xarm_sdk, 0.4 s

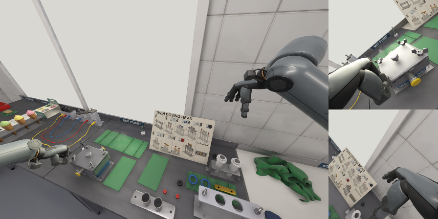R 530 -275 482, 0 0 -100, 100 0 0, 96, tips 17 -13 122, 29 106 123, 6 107 125, -18 107 121. L 472 558 142, -1 1 -100, -96 26 1, 0, tips 35 -43 85, 22 -35 118, 6 -44 75, -13 -40 67. Base. Camera 138 4 715, 84 3 -55, 4 -100 0
right.set_servo_cartesian([529.8, -275.5, 482.4, 180.0, 0.0, 90.0])
right.set_gripper_position(850)
right.move_thumb(16.8, -12.7, 121.9)
right.move_index(29.1, 106.0, 123.5)
right.move_middle(5.6, 107.0, 124.6)
right.move_ring(-18.0, 106.8, 121.1)
left.set_servo_cartesian([471.7, 558.1, 142.2, 179.6, 0.3, -105.2])
left.set_gripper_position(0)
left.move_thumb(35.0, -43.3, 84.6)
left.move_index(22.5, -34.7, 118.1)
left.move_middle(5.6, -43.9, 74.9)
left.move_ring(-13.1, -40.1, 66.9)
base.move(0.0, 0.0, 0.0)

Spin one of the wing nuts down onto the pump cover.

right.set_servo_cartesian([530.5, -275.7, 482.0, 180.0, 0.0, 90.0])
left.set_servo_cartesian([505.8, 564.0, 140.4, 179.4, 0.2, -105.2])
left.move_thumb(30.0, -38.3, 79.6)
left.move_index(23.4, -49.9, 123.8)
left.move_middle(5.6, -44.2, 75.0)
left.move_ring(-12.9, -40.1, 66.8)
